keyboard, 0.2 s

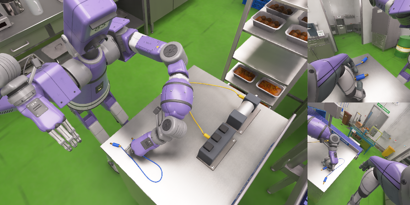R -284 535 292, 0 100 0, 79 0 -62, 96, tips 15 -12 123, 21 106 124, 4 106 125, -13 107 122. L -101 794 364, -29 88 37, 79 0 62, 17, tips 17 -24 106, 17 -69 108, 6 -43 74, -10 -40 66. Base. Camera 1847, -3 81 58, 100 3 0

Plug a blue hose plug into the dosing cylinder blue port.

L> f7 x4 thumb 0 -2 0 index 0 2 0
